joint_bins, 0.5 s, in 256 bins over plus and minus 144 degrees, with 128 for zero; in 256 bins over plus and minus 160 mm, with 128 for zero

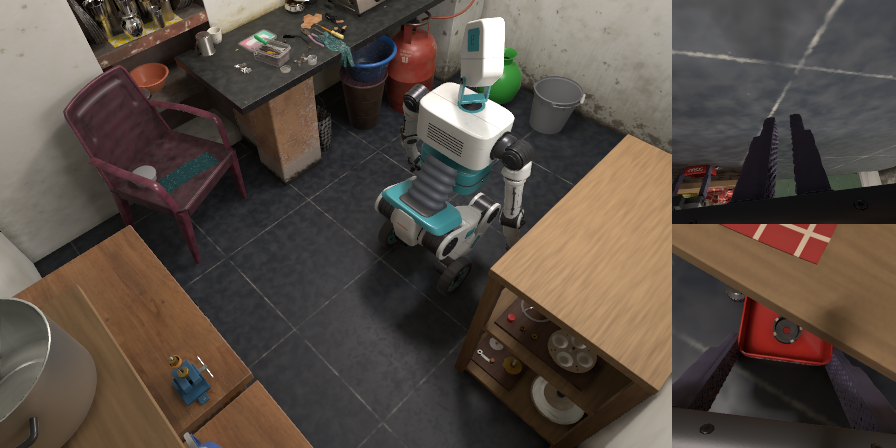R joints -3 12 -15 26 -49 -24 -51, 202 -441 22, 20 -44 -88, -92 -39 -1, 90. L joints 12 18 -35 18 126 -50 -143, 323 198 102, 30 -68 -67, 91 41 0, 14. Torso joints 12. Base. Camera -1218 -759 2040, 38 49 -79, 74 -67 -5

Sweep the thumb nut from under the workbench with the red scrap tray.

129 128 128 127 128 128 128 173 128 128 128 128 128 128 128 28 128 128 128 128
